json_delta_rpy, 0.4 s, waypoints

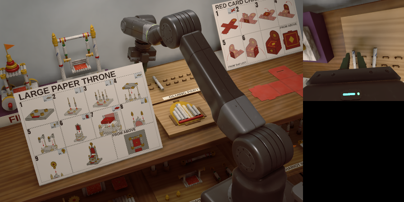R 790 -13 838, 4 21 -98, -17 -96 -21, 22. Base. Camera -441 573 1628, 73 -38 -56, -50 -86 -8

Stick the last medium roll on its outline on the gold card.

{"arm": {"position": {"x": 1.0, "y": 6.6, "z": -26.1}}, "base": {"forward": -0.1, "left": 0.1, "turn_left": 0.0}}
